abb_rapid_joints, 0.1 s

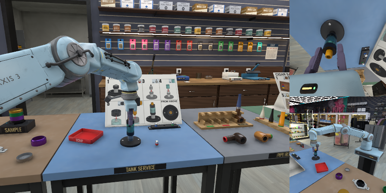R joints 21 70 -24 38 -3 90 26, 691 -332 101, 1 1 -100, 100 3 1, 40. Torso joints 582. Camera -24 -281 348, 97 -16 -20, -16 -99 1
MoveAbsJ [21.3,69.7,-23.7,37.8,-3.0,90.0,25.7], vmax, fine, tool0;
g_MoveTo 40.4;
Set_torso [581.7];

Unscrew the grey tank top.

MoveAbsJ [21.2,71.6,-29.0,34.7,0.6,93.5,50.3], vmax, fine, tool0;
